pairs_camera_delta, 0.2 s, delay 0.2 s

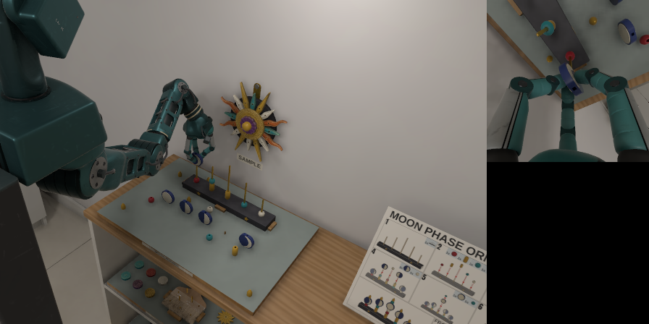R -155 -22 1379, -8 81 58, -99 -14 6, 8, tips 0 -10 149, 16 9 153, -8 4 149. Base. Camera 952, 8 -81 -58

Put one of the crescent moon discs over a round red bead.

position x=-1 y=+8 z=+6 grip=-8 thumb thumb_x=+0 thumb_y=+6 thumb_z=-3 index index_x=-19 index_y=-11 index_z=-11 middle middle_x=+10 middle_y=-7 middle_z=-7 | base forward=+0 left=+0 turn_left=+0.0
